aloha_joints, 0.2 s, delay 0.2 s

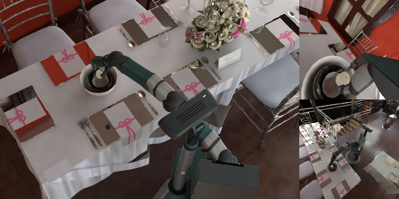R joints -55 55 44 44 0, 488 638 138, 0 0 -100, 57 82 0, 35, tips 15 12 124, 16 81 125, 7 45 63. Torso joints 476. Camera -721 308 1999, 50 2 -86, 12 -99 4
[-0.960, 0.956, 0.770, 0.772, -0.006, 0.37, 0.015, 0.012, 0.124, 0.016, 0.081, 0.125, 0.007, 0.045, 0.063, 0.476]

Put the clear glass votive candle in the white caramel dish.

[-0.961, 0.979, 0.817, 0.701, -0.005, 0.21, 0.016, 0.028, 0.122, 0.017, 0.064, 0.123, 0.007, 0.045, 0.063, 0.476]
